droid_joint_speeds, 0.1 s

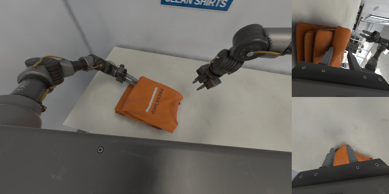R joints 103 43 -109 120 -68 -6 48, 493 -255 172, 18 10 -98, -87 -45 -21, 36. L joints 70 33 -100 66 -31 59 -55, 541 120 97, -27 -91 -31, -8 -30 95, 46. Torso joints 766. Base. Head 5 60. Camera 117 6 645, 50 4 -87, 9 -100 0

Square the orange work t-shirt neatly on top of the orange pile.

[0.00, 0.00, 0.00, 0.00, 0.00, 0.00, 0.00, 0.67, -0.02, -0.01, 0.03, 0.06, 0.01, -0.07, 0.02, 0.59, 0.000, 0.000, 0.000, 0.00, 0.00, 0.00]
